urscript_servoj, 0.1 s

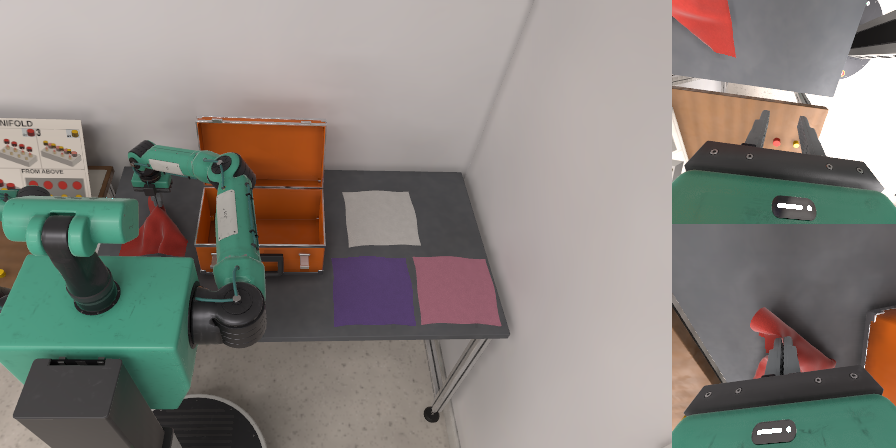R joints 92 -5 -116 56 -73 69 -121, 671 95 77, 0 0 -100, -1 -100 0, 2. L joints 116 64 -120 142 92 -77 -17, 366 262 190, -1 -1 -100, -100 1 1, 42. Torso joints 707. Base. Camera -436 -363 1329, 64 -8 -77, -3 -100 8
servoj([1.6017, -0.0960, -2.0220, 0.9814, -1.2812, 1.2102, -2.1130]) # right
rq_move(250) # right
servoj([2.0236, 1.1253, -2.1011, 2.4707, 1.6023, -1.3460, -0.2886]) # left
rq_move(158) # left
set_torso([0.707])
set_base([0.000, 0.000, 0.0000])

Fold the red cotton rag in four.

servoj([1.5631, -0.1314, -2.0221, 0.8620, -1.2765, 1.2189, -2.1864]) # right
rq_move(255) # right
set_base([0.000, 0.000, -0.0001])
